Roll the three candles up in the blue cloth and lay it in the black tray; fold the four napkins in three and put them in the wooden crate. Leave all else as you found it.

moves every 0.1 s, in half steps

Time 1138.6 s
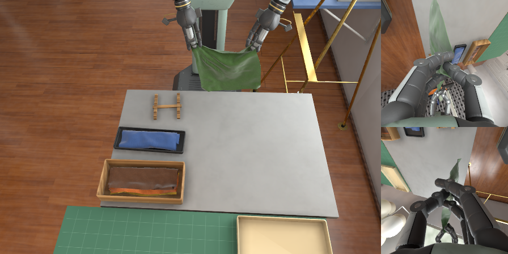C558 R497693471524591465504535593000t500501642i523492643m500512651r477495643e422629546 L555694469456585471494465406000t500505644i523508643m500492650r477504643e637650542

R498502504
hold
hold
hold
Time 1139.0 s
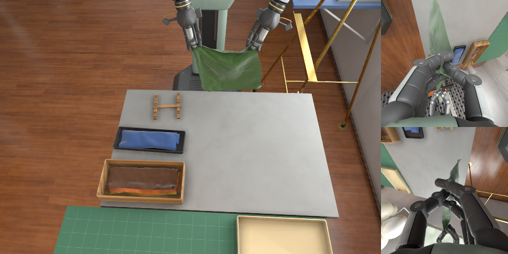C558 R497694471523591465506535594000t500501642i523492643m500512651r477495643e423629546 L555694469457586471494465406000t500505644i523508643m500492650r477504643e637649542

hold
hold
hold
hold
hold
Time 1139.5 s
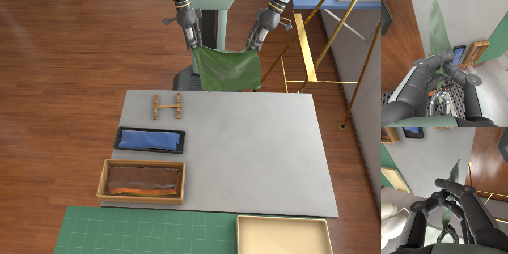C558 R497694471523591465506535594000t500501642i523492643m500512651r477495643e423629546 L555694469457586471494465406000t500505644i523508643m500492650r477504643e637649542

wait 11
R499500508502502500500 L499502510502500498500
R497500516504502500500t500508495i500501500m500481492r500501500e504494504 L499508518502498496500t500488494i500499500m500516493
R498498524504500502500t500507496 L502514526504498494500t500489495i500499501r500499501
R498498528506500504500t500506497i500502501m500482493r500502501 L503516532505498492500t500490495i500498501m500515494
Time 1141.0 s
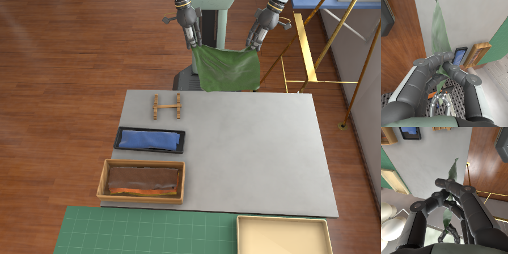C558 R497694474523592467506533594000t500501642i523493643m500512651r477496643e423628547 L555696471460587472494467406000t500505644i523507643m500492650r477503643e637649542

R497500532508502503500 L503520536507498491500t500491496r500498501
R497502534508502503500 L503524538507498491500m500514494
R497506536508502503500t500505498i500501501 L505528538507498491500t500492496e499488510
R499512534508502501500m500483493 L503528538507498491500e499482514
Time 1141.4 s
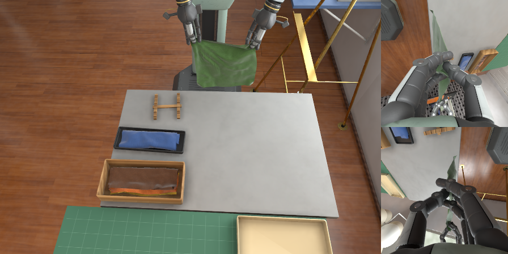C558 R497695481520594472507527596000t500500643i523494644m500512651r477497644e423627548 L557702479466591476494473404000t500505644i523506644m500492650r477502644e638648544

R499520534508500501500 L501530536508498495500i500499500e503496508
R499528532508500499500r500501501 L501534532506500498500
R501534532506500500500 L502536530506500500500
R500536530506500500500 L502536530506500500500
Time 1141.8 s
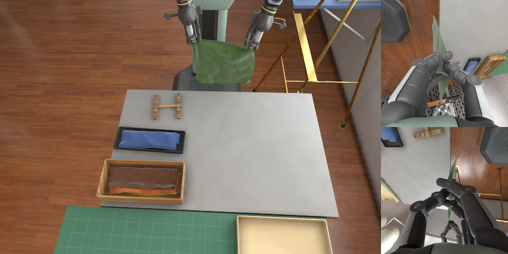C558 R497701488519595477507522597000t500500643i523495644m500512651r477498644e421629547 L557709486468593480494477403000t500505644i523505644m500492650r477502644e639649545

R500536526506500500500 L500536528506500500500
R500538522 L500538524
R499542514 L499542514502500500500
R499544508e497514486 L500544506
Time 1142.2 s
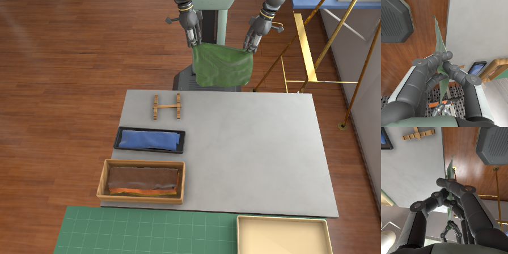C558 R497710492519596480507519598000t500500643i523495644m500512651r477498645e419632545 L558718491468593483494480402000t500505644i523505644m500492650r477502644e642654545

R498542502 L500542502
R498538500498500500500 L498538502498500500500
R498528500 L498530502
R498518502 L500520502
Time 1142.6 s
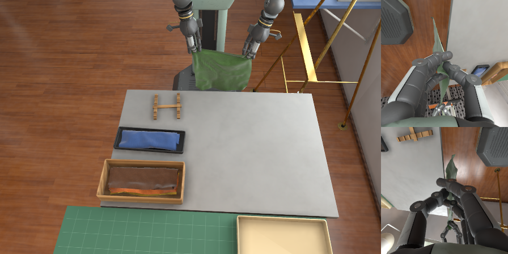C558 R497718492519596479507520598000t500500643i523495644m500512651r477498645e418635542 L558727490468593483494480402000t500505644i523505644m500492650r477502644e643657544

R498510504 L500508502
hold
L498498502
hold
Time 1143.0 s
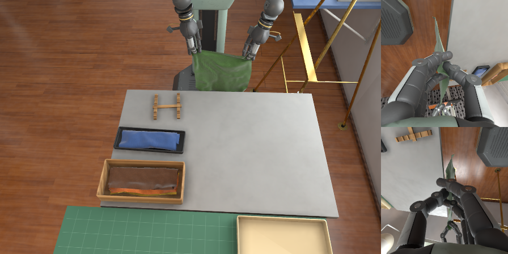C558 R497720492519596479507520598000t500500643i523495644m500512651r477498645e418636542 L558728490468593483494480402000t500505644i523505644m500492650r477502644e643658544

hold
hold
hold
hold
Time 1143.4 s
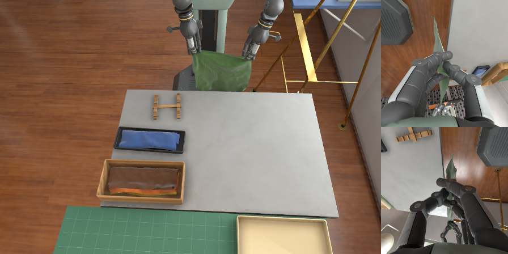C558 R497720492519596479507520598000t500500643i523495644m500512651r477498645e418636542 L558728490468593483494480402000t500505644i523505644m500492650r477502644e643658544

hold
R498504496498500500500 L500504498498500500500
R497510488 L499510492
R498518480496498500500 L499516486496500500500
R498524476 L499522482496500498500
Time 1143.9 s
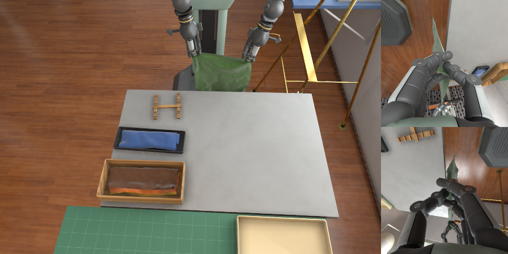C558 R497722489519596477506522597000t500500643i523495644m500512651r477498645e419637540 L557730488468593481494478403000t500505644i523505644m500492650r477502644e643659543

R496528472494500500500 L498526480496500498500
R495530468494500498500 L498528476494500500500
R495532468494500498500 L498528476494500500500
R497530466494500500500e511514483 L498528474494500500500
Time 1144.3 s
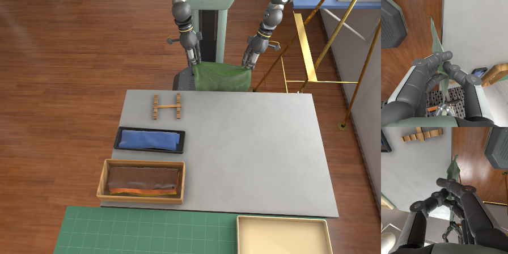C558 R496729482520595474506525597000t500500643i523495644m500512651r477498645e419641536 L557736483468592478494475403000t500505644i523505644m500492650r477502644e642661540

R497528464494500500500 L498524472494500500500
R497526464494500500500 L498522470494500500500
R495524462494500500500 L497520468
R495522460 L497516466496500498500
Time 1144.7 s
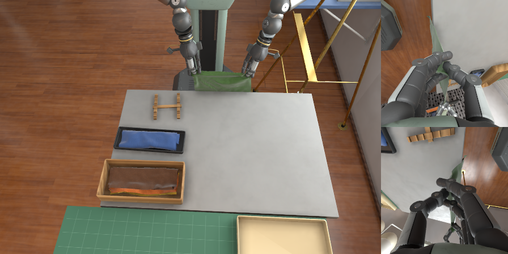C558 R496735473519594471506529596000t500500643i523495644m500512651r477498645e422644533 L557742476467591475494472404000t500505644i523505644m500492650r477502644e640664537

R497520458496500500500 L497516464494500498500
R497520458494500498500 L497514464494500500500
R497518460494500498500 L497514464
R495518460496500500500 L497512462496500500500e482498481
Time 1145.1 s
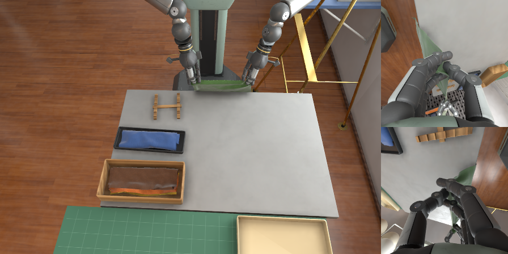C558 R495740464519593468506532595000t500500643i523495644m500512651r477498645e424649529 L556745468467590472493469405000t500505644i523505644m500492650r477502644e637665533

R495518458496500500500 L497514462494500500500e482500481
R497518458494500500500 L497510462494500500500
R496514456494500500500 L497510462496500500500
R496512456494500500500 L497508458494500498500
